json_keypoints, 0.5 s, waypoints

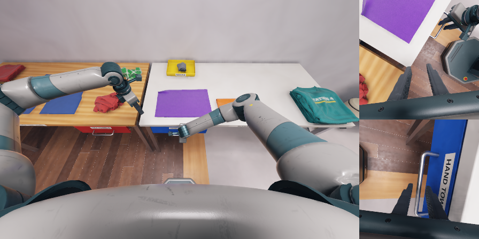R 530 -8 703, 34 9 -94, 94 -3 34, 34. L 546 235 1013, 9 -10 -99, -77 -64 0, 40. Base. Head 0 57. Camera 126 2 1567, 54 0 -84, 0 -100 0
{"right": {"points": [488.9, -18.3, 815.4, 504.3, -7.3, 693.8, 555.0, -8.9, 712.1]}, "left": {"points": [535.3, 247.2, 1132.1, 522.5, 215.6, 1013.2, 568.5, 253.6, 1013.2]}, "base": [0.0, 0.0, 0.000], "head": [0.001, 1.000]}

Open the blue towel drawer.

{"right": {"points": [491.2, -16.2, 806.8, 507.0, -6.0, 685.3, 557.6, -7.4, 703.7]}, "left": {"points": [534.0, 246.6, 1132.6, 521.8, 215.1, 1013.6, 568.0, 252.8, 1013.8]}, "base": [-0.4, 0.1, 0.000], "head": [-0.015, 0.991]}
